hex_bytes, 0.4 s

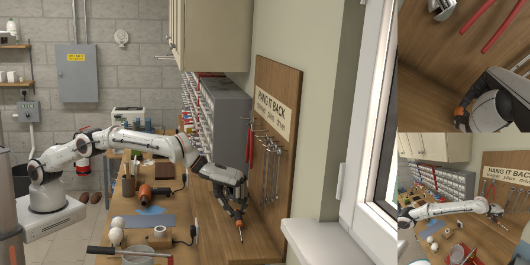R 139 613 1190, 27 96 -11, 96 -28 -9, 5, tips 21 48 176, 22 84 178, 10 64 89, -14 61 80, -31 59 72. Camera 651, 1 28 96, 100 -2 0

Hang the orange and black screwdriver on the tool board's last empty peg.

84F8A17726CFAD19E0FFF8117E680B7FC82D810800800800800800800800800800
